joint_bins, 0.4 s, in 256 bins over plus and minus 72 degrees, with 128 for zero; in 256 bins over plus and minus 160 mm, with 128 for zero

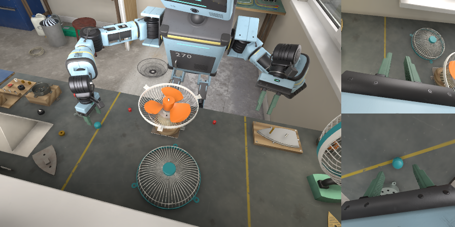R joints 125 51 -98 75 -86 85 -60, 600 -393 76, 0 0 -100, 100 -9 0, 68. L joints 93 50 -22 117 -117 101 28, 563 316 296, 69 -15 -71, -21 -98 0, 30. Torso joints 343. Base. Camera 1091 65 797, -64 -11 -76, -22 97 4

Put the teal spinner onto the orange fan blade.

126 128 124 128 128 123 128 129 128 128 128 128 128 128 128 69 128 128 128 128
